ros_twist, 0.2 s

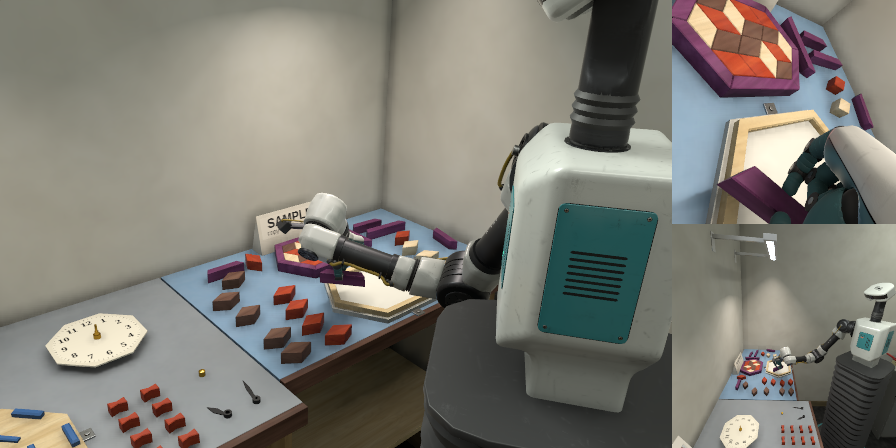R 391 -486 77, -17 -1 -98, 4 -100 0, 7, tips 18 31 107, 18 61 108, 6 45 63, -10 43 56, -22 41 51. Base. Camera 107 696 730, 23 -89 -39, -97 -26 2

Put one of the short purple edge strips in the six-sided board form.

twist: {linear: {x: 0.002, y: 0.003, z: 0.001}, angular: {x: 0.00, y: 0.00, z: 0.00}}
gripper: {position: 0.000}
thumb: {thumb_x: 0.000, thumb_y: 0.000, thumb_z: 0.000}
index: {index_x: 0.000, index_y: 0.000, index_z: 0.000}
middle: {middle_x: 0.000, middle_y: 0.000, middle_z: 0.000}
ring: {ring_x: 0.000, ring_y: 0.000, ring_z: 0.000}
little: {little_x: 0.000, little_y: 0.000, little_z: 0.000}
cmd_vel: {linear: {x: 0.007, y: 0.183}, angular: {z: -0.36}}
